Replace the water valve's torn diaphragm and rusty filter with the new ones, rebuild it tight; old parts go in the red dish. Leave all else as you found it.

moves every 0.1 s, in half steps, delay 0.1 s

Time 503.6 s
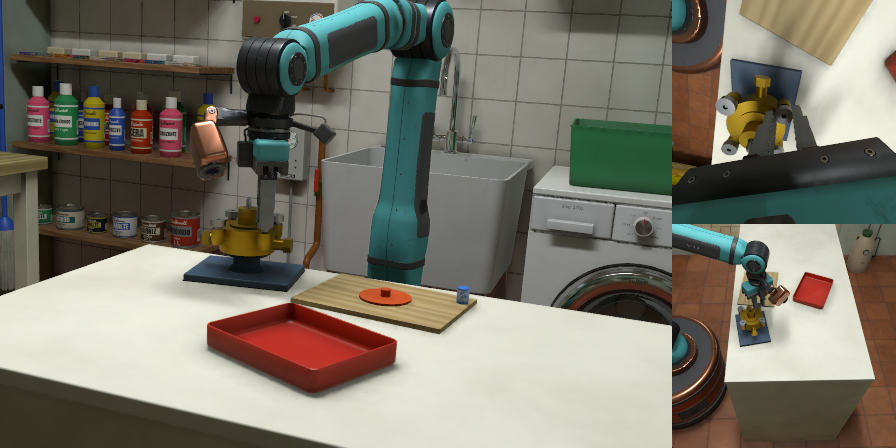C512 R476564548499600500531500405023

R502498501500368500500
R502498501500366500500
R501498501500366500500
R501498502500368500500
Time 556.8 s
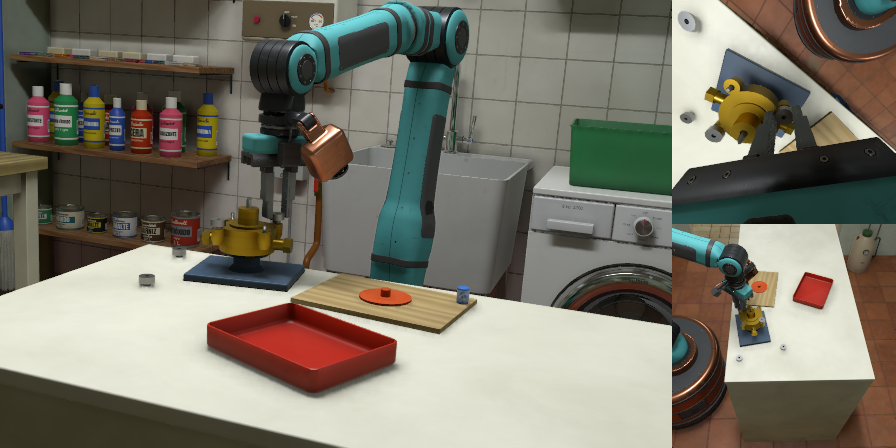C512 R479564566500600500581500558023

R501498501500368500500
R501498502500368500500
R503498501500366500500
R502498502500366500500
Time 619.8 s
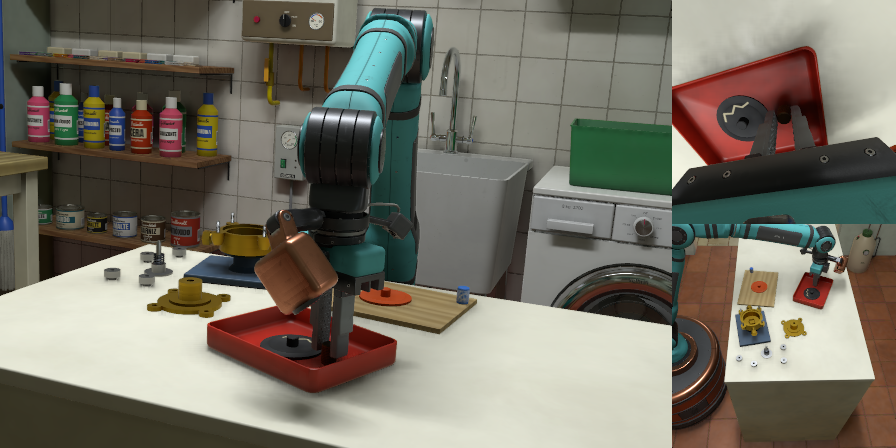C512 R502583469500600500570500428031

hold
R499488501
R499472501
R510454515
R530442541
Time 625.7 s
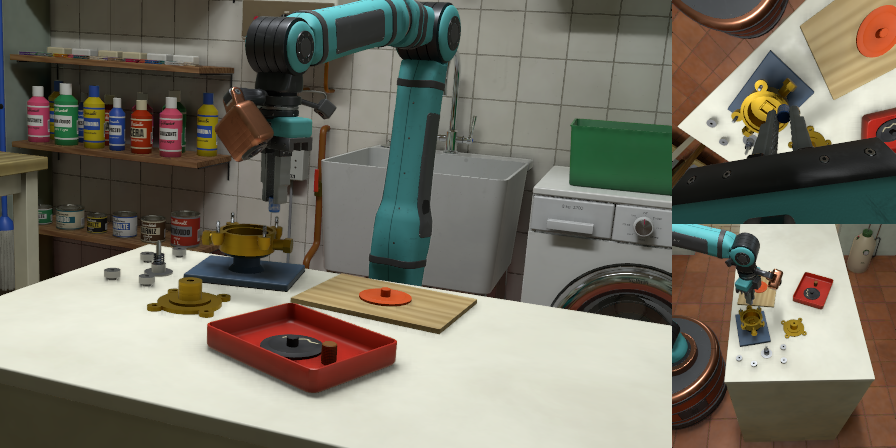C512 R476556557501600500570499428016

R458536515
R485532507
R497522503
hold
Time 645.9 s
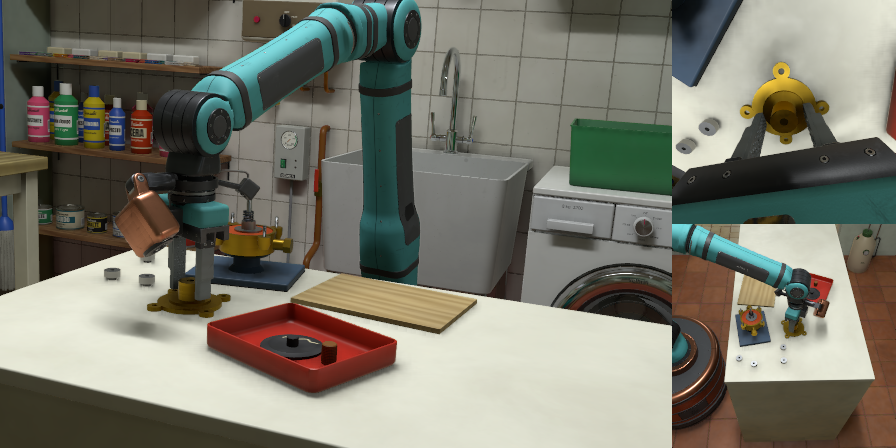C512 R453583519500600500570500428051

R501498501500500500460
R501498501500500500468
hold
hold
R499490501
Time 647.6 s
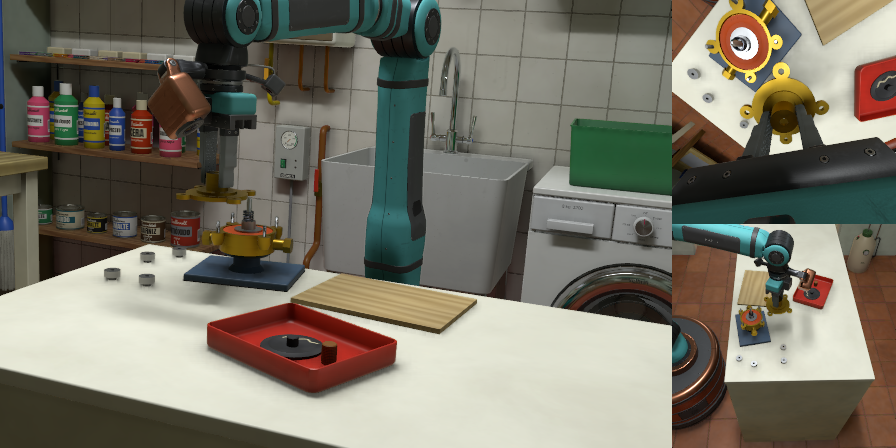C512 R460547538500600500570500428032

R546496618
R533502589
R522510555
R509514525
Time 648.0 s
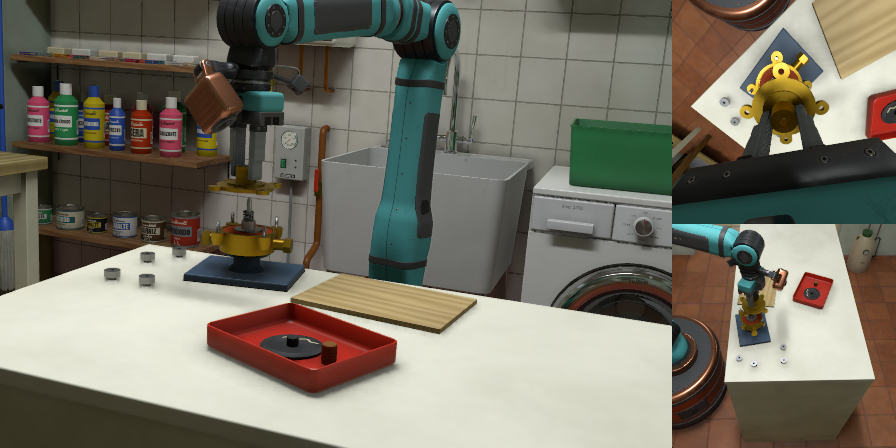C512 R468547557499600499570500428032

R503510508
hold
hold
hold
R501514501
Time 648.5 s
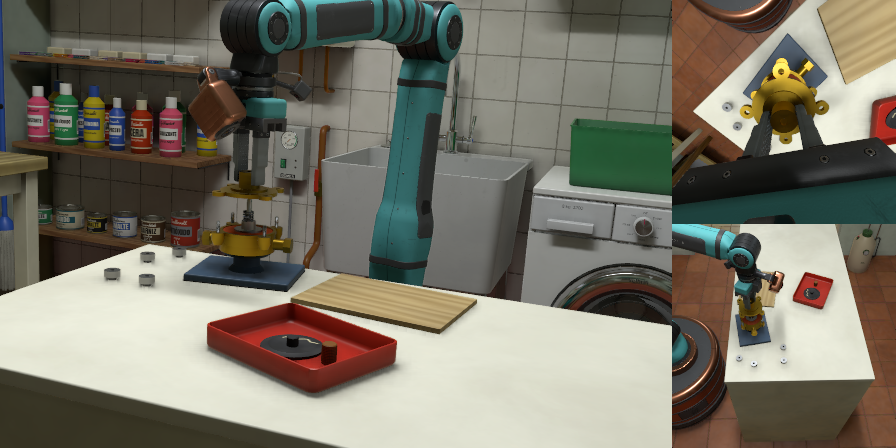C512 R468550559500600500570500428032

R501532501
R501550501
R501552501
R501546501
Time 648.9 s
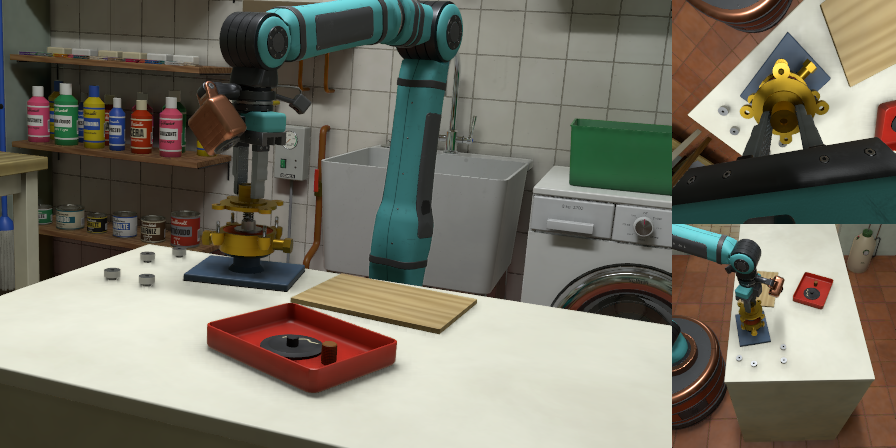C512 R468556559500600500570500428032

R501534501
R500526503
R500520503
R500512503
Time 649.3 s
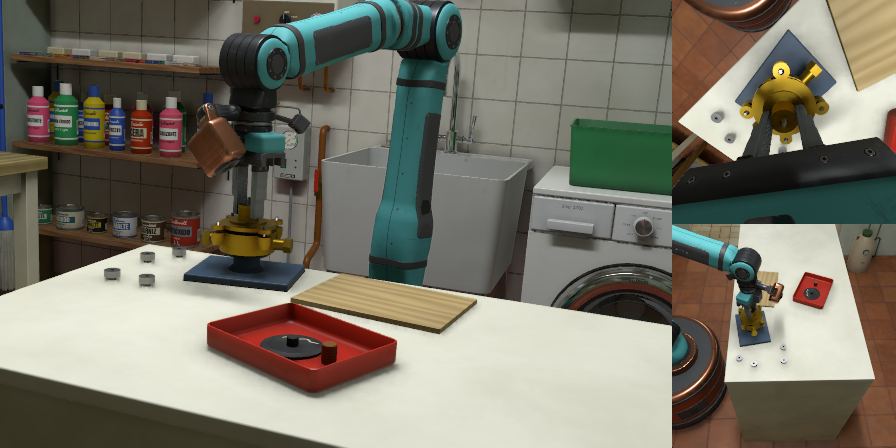C512 R468563559500600500570500428032

R501504501
hold
hold
R501496501
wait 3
R500498503500500500512
hold
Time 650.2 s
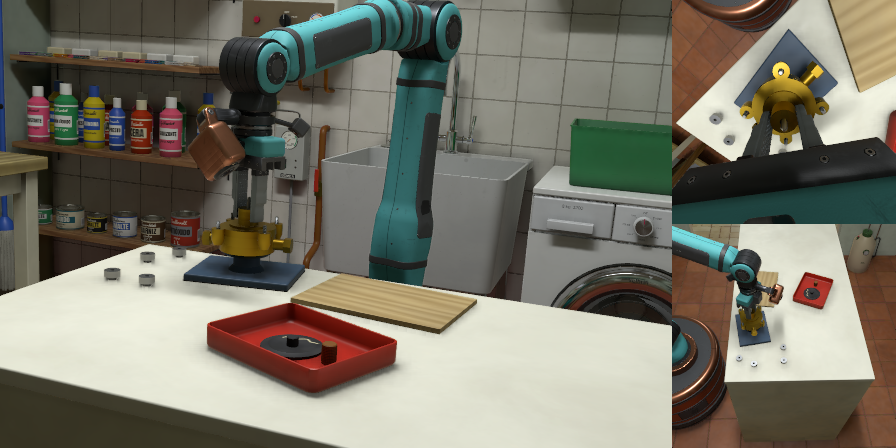C512 R468564559500600500570500428032

hold
hold
R500494500
R501482499
R500464500
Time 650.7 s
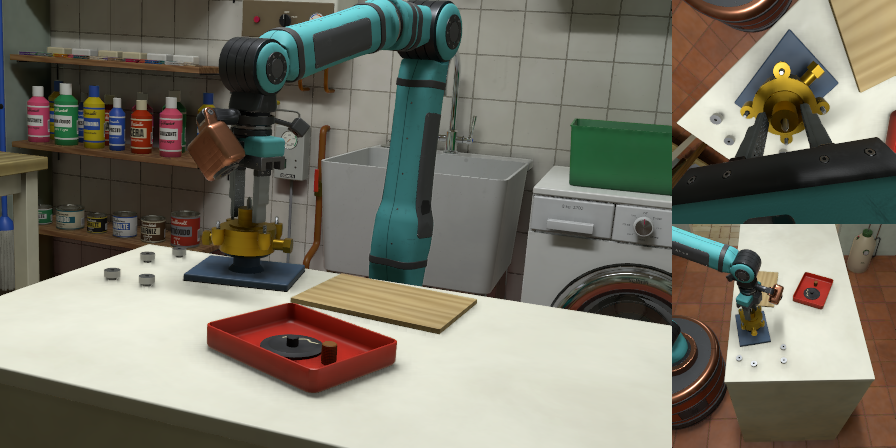C512 R468564559500600500570500428044

R499438499500496500500
R483428492500492500500
R455440475500488500500
R424466457500488500500
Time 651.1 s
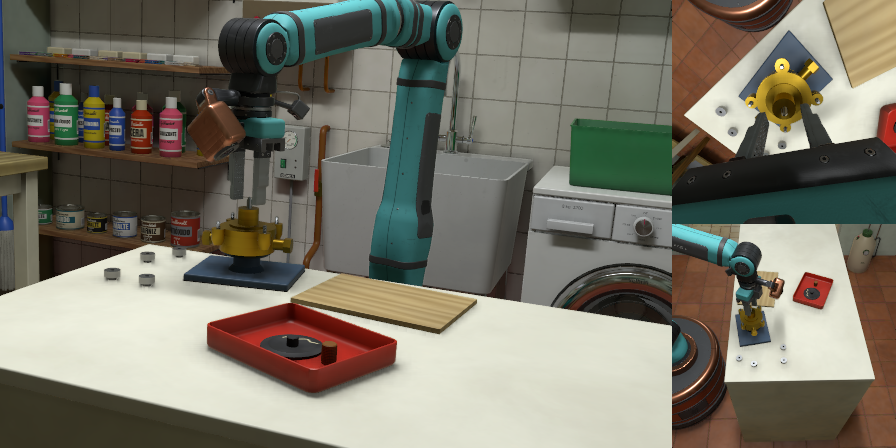C512 R467555558500600500571500430044

R398486442500488500500
R387498435500488500500
R387512435500488500500
R398536442500488500500
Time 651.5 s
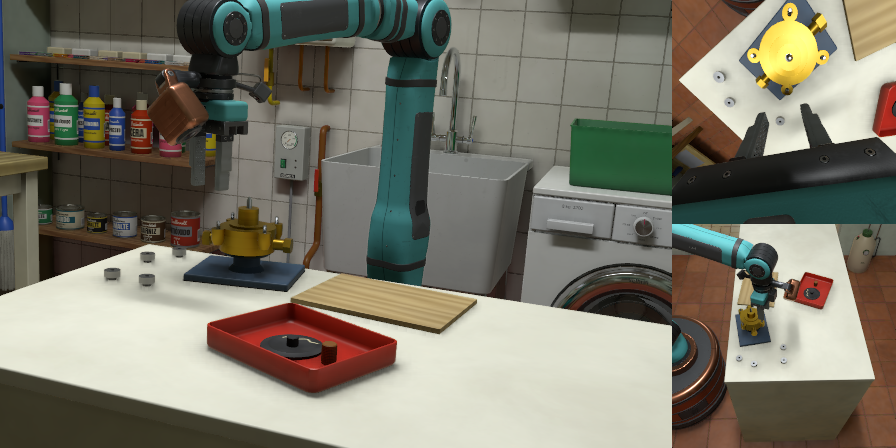C512 R451551549500600500576500435044

R419574455500488500500
R444602471498488501500
R469614483498486501500
R487602492498486501500
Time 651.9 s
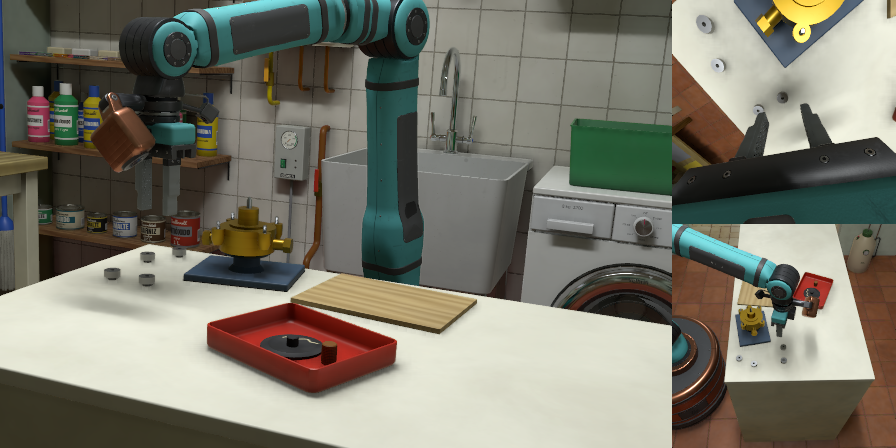C512 R436562540501600500581500441044

R496578498500488503500
R498550501501490502500
R501524502
R502506499500496500500
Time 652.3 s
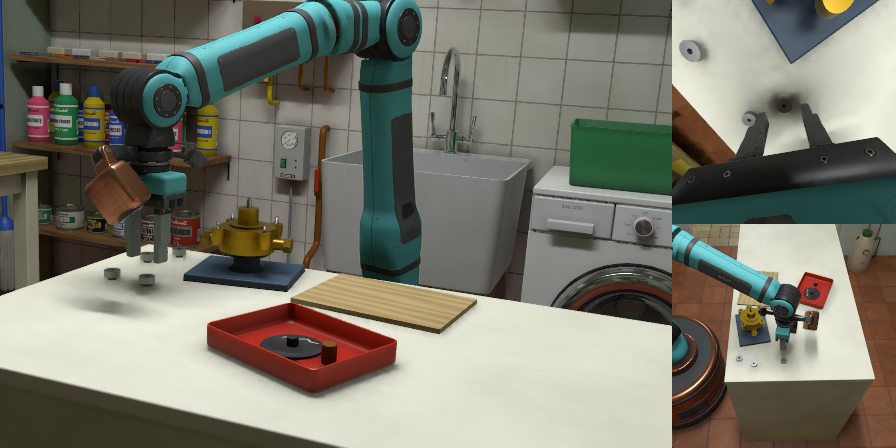C512 R433578539500600500585500448044

hold
hold
R501496502
hold
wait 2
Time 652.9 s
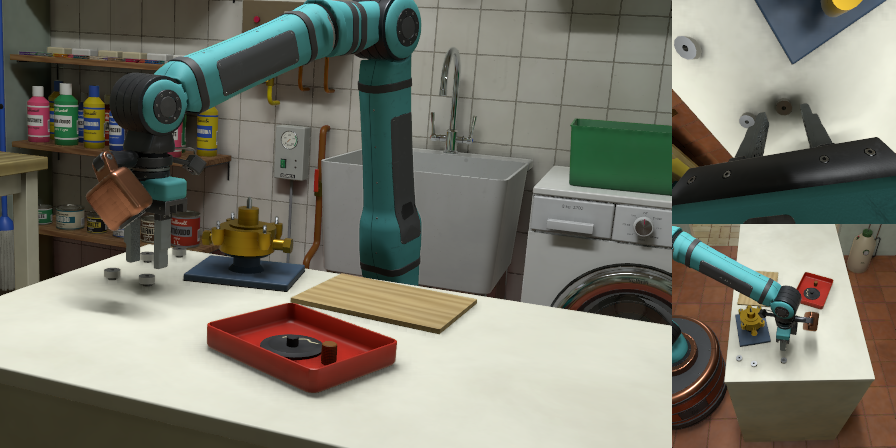C512 R433579539500600500586500449044

R501496502
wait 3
R501510502500500500491
R502522503
R502530503
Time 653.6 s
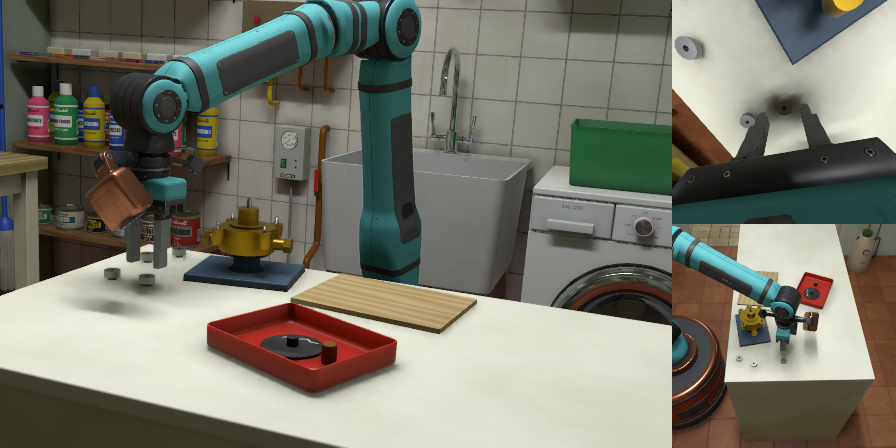C512 R433579539500600500586500449043

R504528502
R503518501
hold
hold
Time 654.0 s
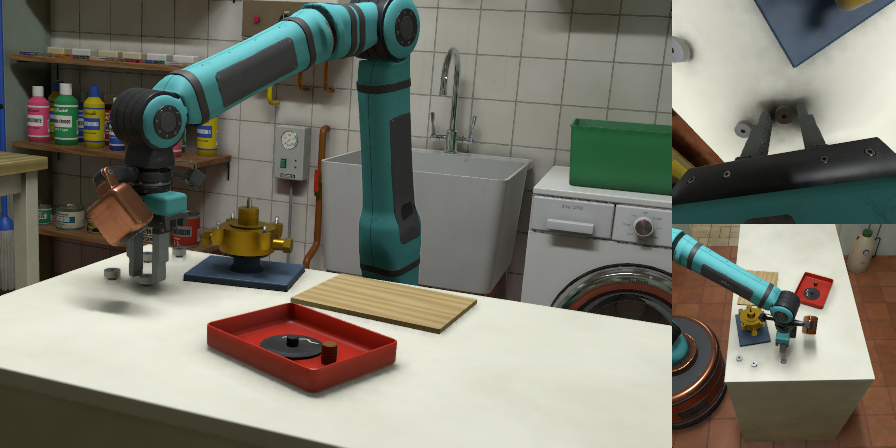C512 R434584539500600500586500449035

R501498502
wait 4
R502500499
hold
hold
hold
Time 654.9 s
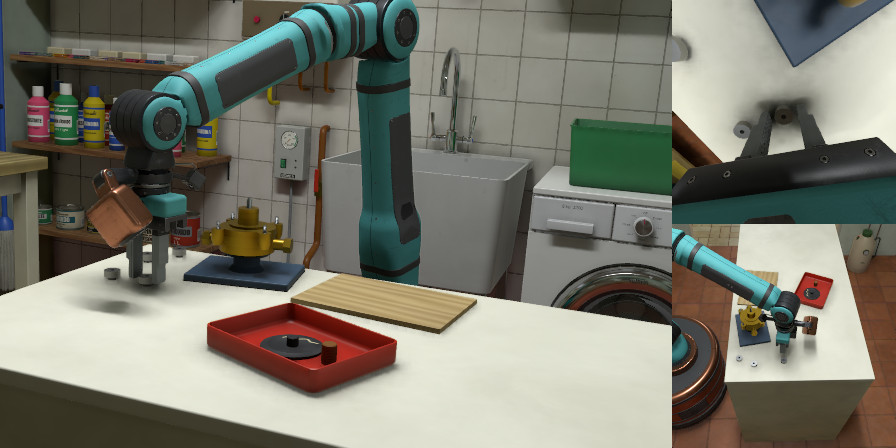C512 R434585539500600500586500449035

R501496502498500501465
hold
hold
hold
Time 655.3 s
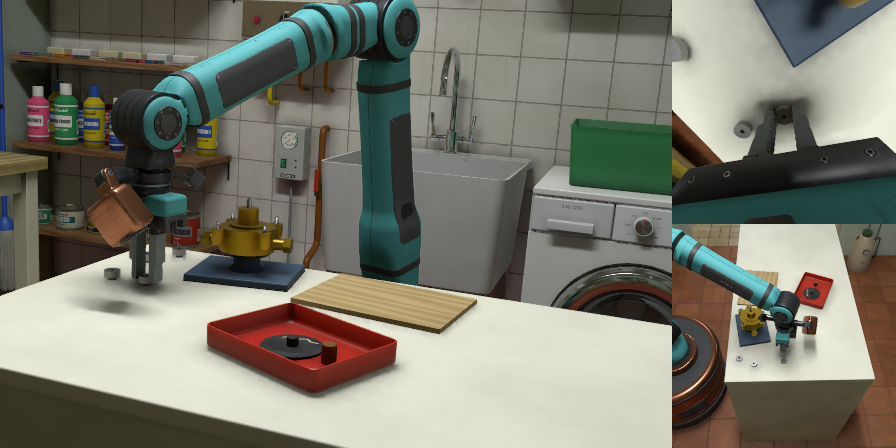C512 R434585539500600500586500449023

R501496502500498500500
R501482502500486500500
R503464501500468500500
R505432502500432500500
R510406502500400500500
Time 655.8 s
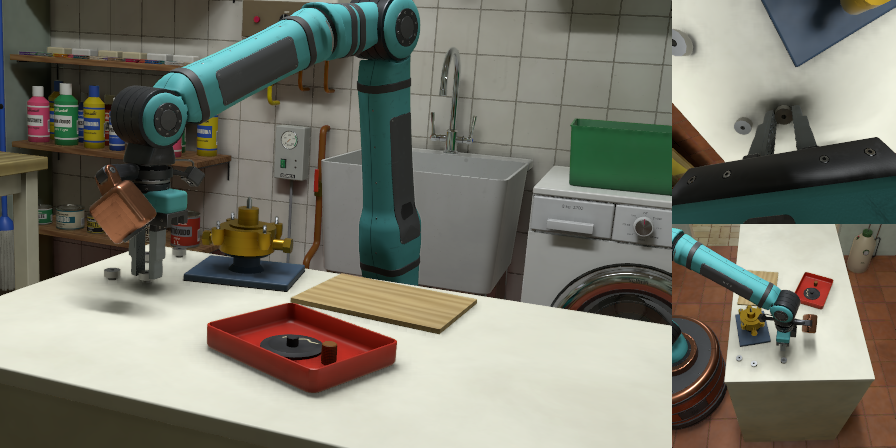C512 R433583539500600500588500453023

R519386506500378500500
R532382509500372500500
R554396513500370500500
R578414517502368498500
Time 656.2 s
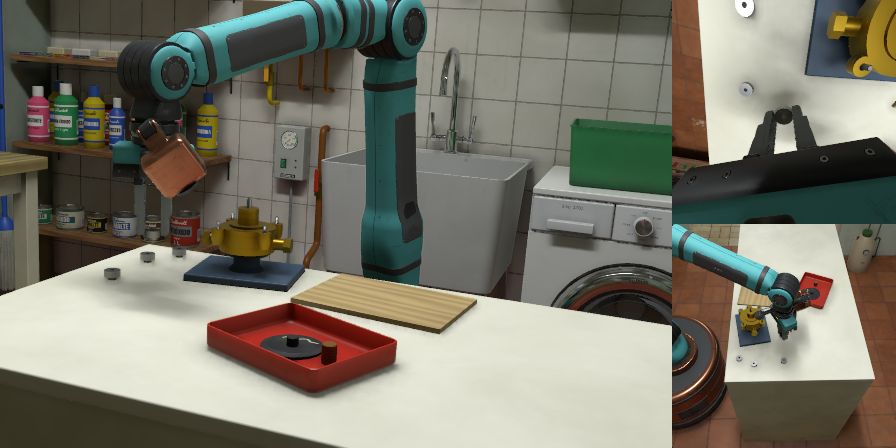C512 R436565539499600499598501521023

R601446523503368499500
R616474527501370498500
R622494529500370500500
R623500529501370497500
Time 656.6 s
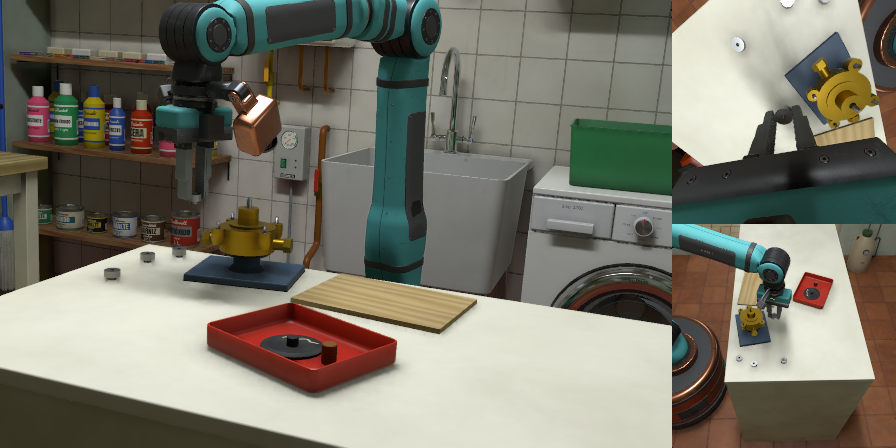C512 R452553543500600500552500586023

R612510528502368499500
R596520522502370498500
R563532516500370498500
R531534508501378498500
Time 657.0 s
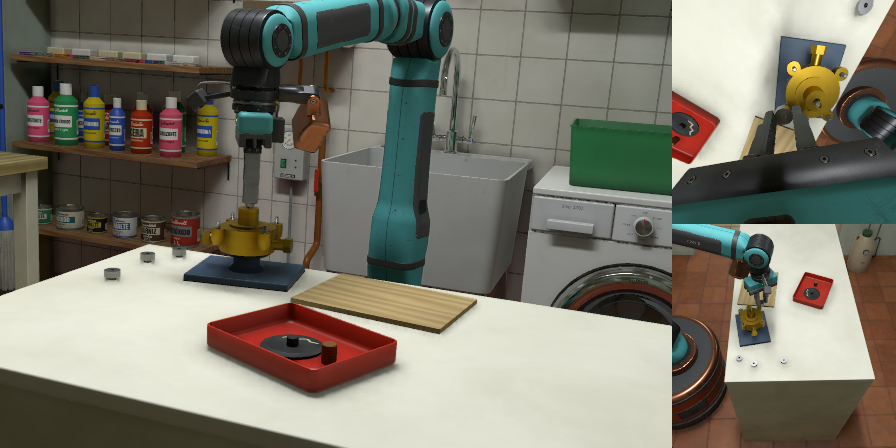C512 R472555548500600500474500597023

R509526504500414500500
R502512501500456500500
hold
hold
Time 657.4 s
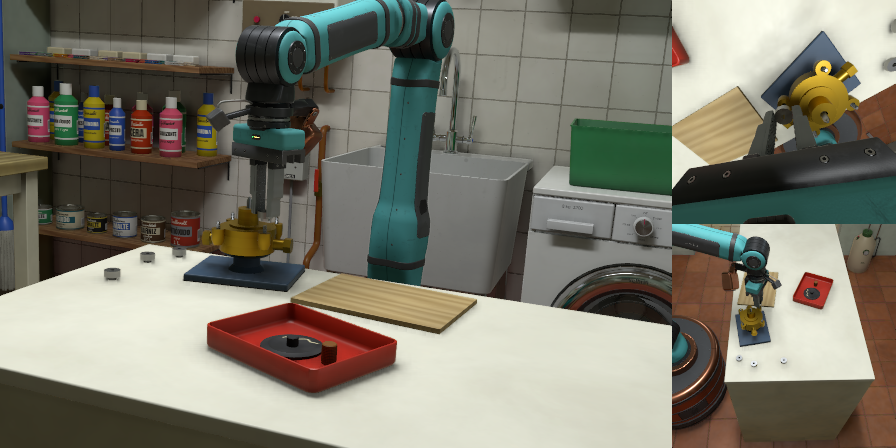C512 R476560548500600500426500567023

hold
R500508503
R500516503
R501522502
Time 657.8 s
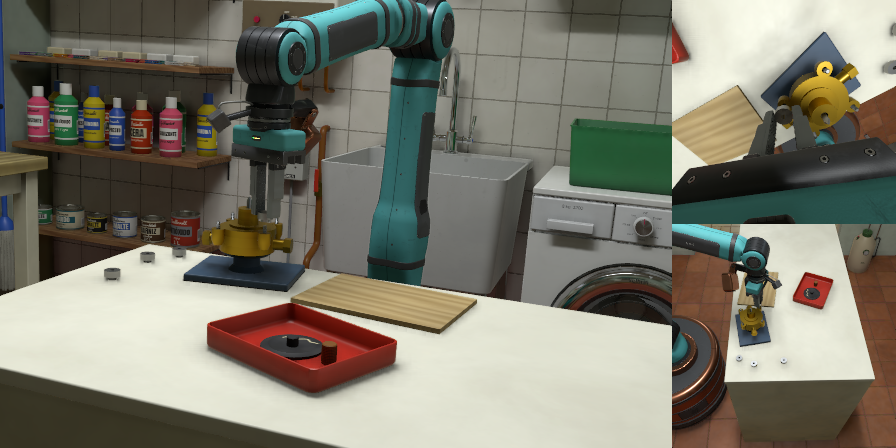C512 R476560548500600500425500566023

R501520502
R501512502
hold
R501502502
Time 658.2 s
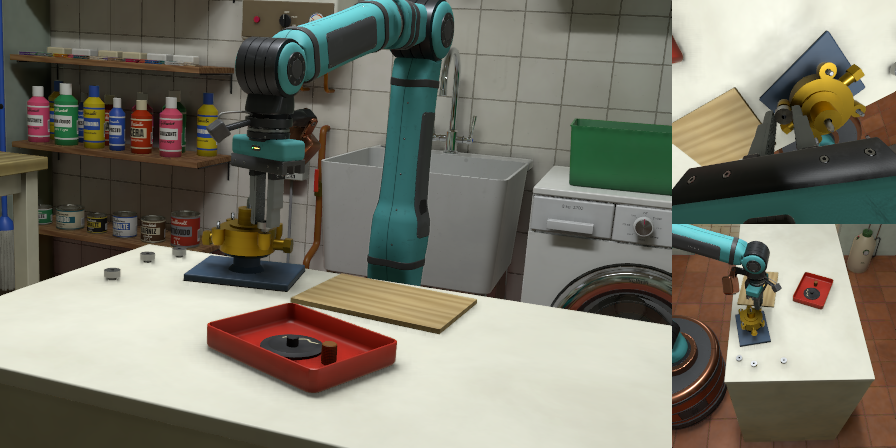C512 R476564548500600500425500566023

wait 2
R501502502500546500500
R500502500500590500500
R500502500500626500500
R500502500500632500500
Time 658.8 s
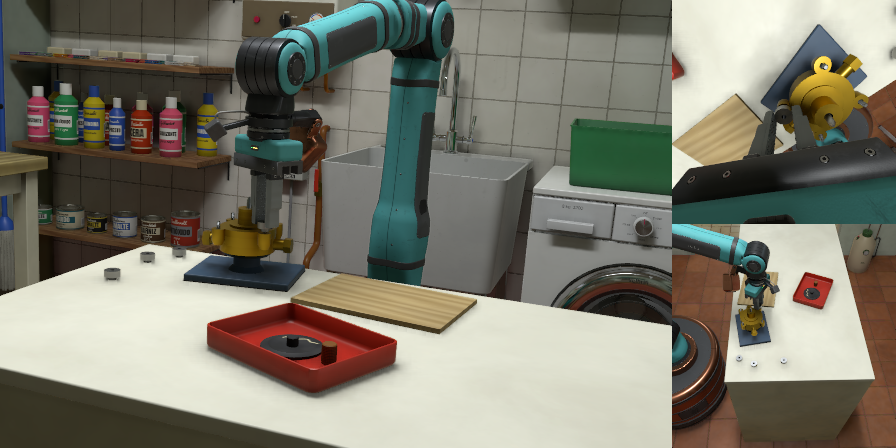C512 R476564548500600500442500581023

R500502500500634500500
R500502500500634500500
R500502502500634500500
R500502502500634500500
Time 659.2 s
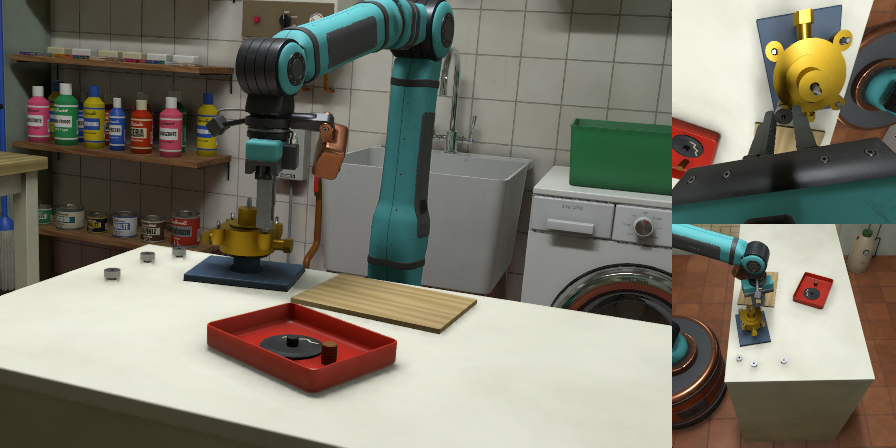C512 R476564548500600500509500600023

R501502502500634500500
R501502502500634500500
R501502501500634500500
R500502500500634500500
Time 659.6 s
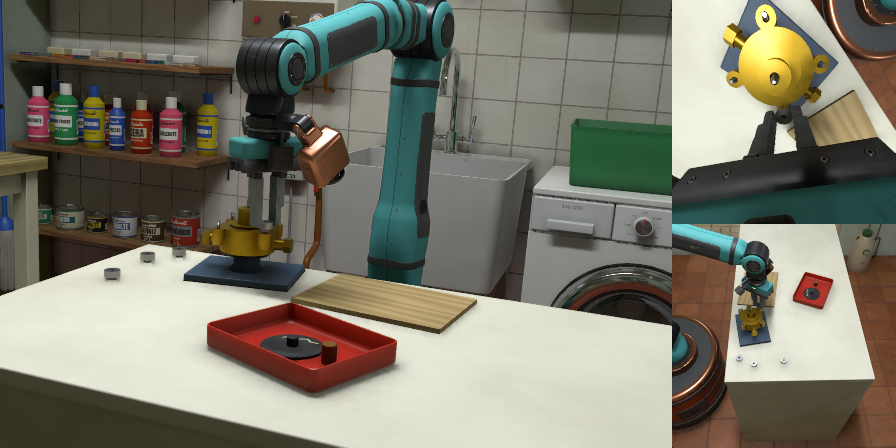C512 R476564548500600500585500553023

R499502502500632500500
R500502502500632500500
R500502502500634500500
R500502502500634500500
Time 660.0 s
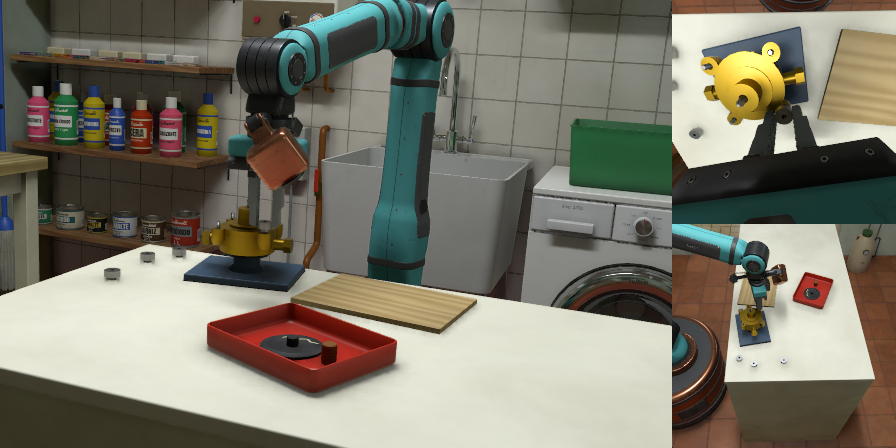C512 R476564548500600500599500485023

R501502502500634500500
R501502502500634500500
R502502501500634500500
R502502501500634500500
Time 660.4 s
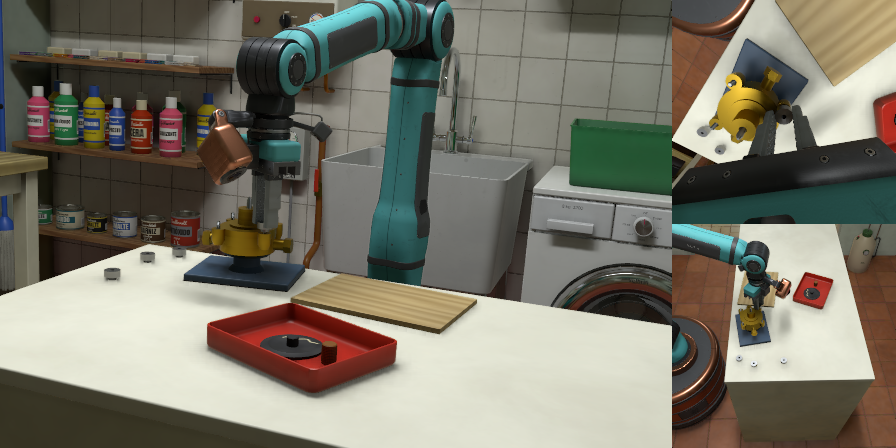C512 R476564548500600500557500418023

R500502500500634500500
R500502502500634500500
R500502502500634500500
R501502502500634500500
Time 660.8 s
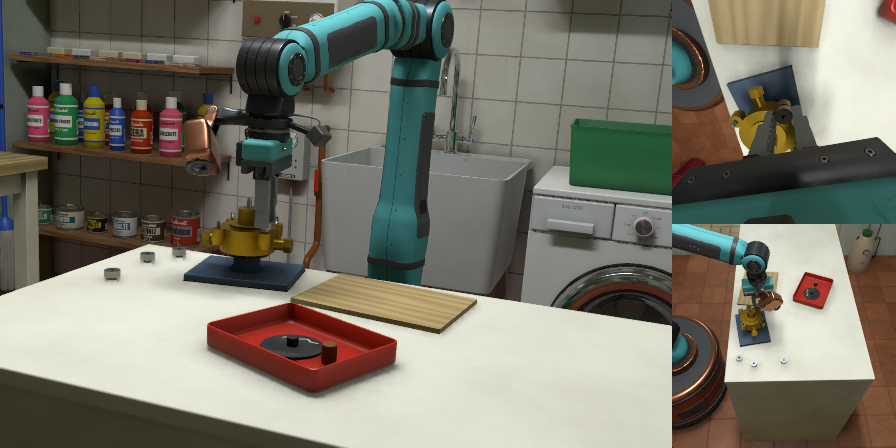C512 R476564548500600500469500405023

R501502502500634500500
R501502502500632500500
R502502501500632500500
R500502500500634500500
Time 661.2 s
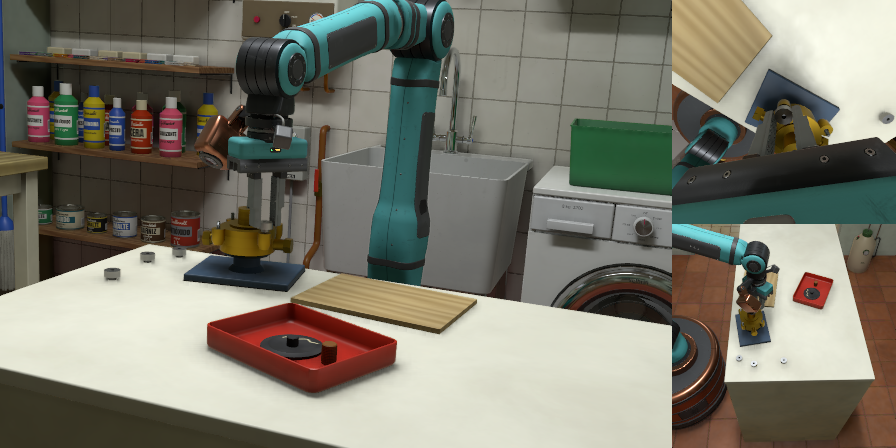C512 R476564548500600500410500457023

R500502500500614500500
R500502500500572500500
hold
hold
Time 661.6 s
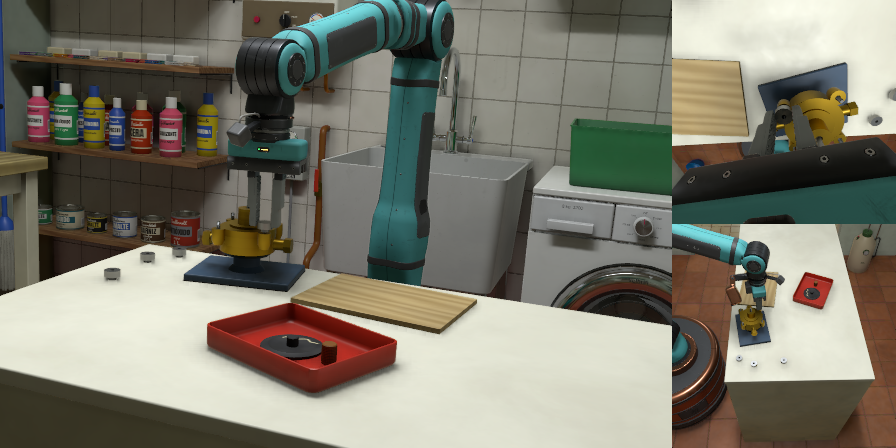C512 R476564548500600500403500524023

hold
R501498502
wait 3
R501500502500454500510
R500500500500410500508
